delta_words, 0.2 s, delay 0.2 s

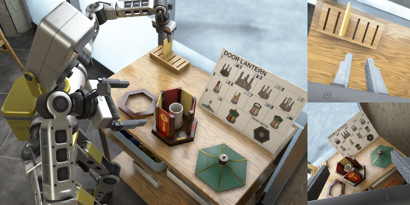R -63 585 532, 75 48 45, 39 24 -89, 110. L 53 915 1264, 16 97 20, 77 0 -63, 24. Base. Camera 1133, -1 74 67, 100 1 0

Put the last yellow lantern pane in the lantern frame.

R right 0 L right 8 down 13 away 72 tipnear 4 cw 5 tipleft 6 B500500500
